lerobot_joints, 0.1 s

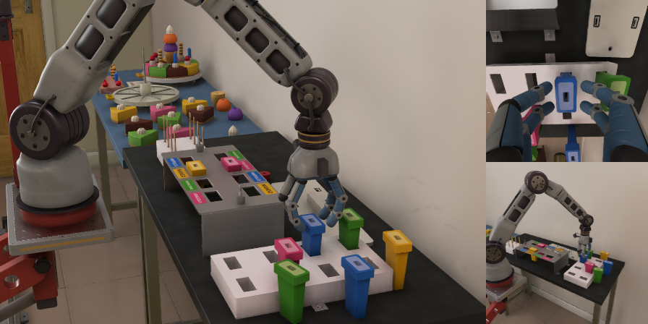R joints 36 32 101 0 46 -36, 736 -329 106, 0 -1 -100, 100 0 0, 43, tips 18 -30 146, 18 29 147, -18 29 147, -18 -29 147. Torso joints 413. Camera 222 -1509 698, 28 89 -35, 95 -31 -1
{"j1.pos": 35.8, "j2.pos": 32.1, "j3.pos": 101.2, "j4.pos": -0.3, "j5.pos": 46.4, "j6.pos": -35.7, "grip.pos": 34, "thumb_x.pos": 18.4, "thumb_y.pos": -29.6, "thumb_z.pos": 146.5, "index_x.pos": 18.4, "index_y.pos": 29.1, "index_z.pos": 146.6, "middle_x.pos": -18.4, "middle_y.pos": 29.1, "middle_z.pos": 146.7, "ring_x.pos": -18.4, "ring_y.pos": -29.4, "ring_z.pos": 146.7, "t1.pos": 412.8}

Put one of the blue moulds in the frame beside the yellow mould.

{"j1.pos": 35.8, "j2.pos": 32.3, "j3.pos": 101.5, "j4.pos": -0.3, "j5.pos": 45.9, "j6.pos": -35.7, "grip.pos": 34, "thumb_x.pos": 18.4, "thumb_y.pos": -28.5, "thumb_z.pos": 146.5, "index_x.pos": 18.4, "index_y.pos": 29.0, "index_z.pos": 146.5, "middle_x.pos": -18.4, "middle_y.pos": 28.1, "middle_z.pos": 146.7, "ring_x.pos": -18.4, "ring_y.pos": -28.5, "ring_z.pos": 146.7, "t1.pos": 412.8}
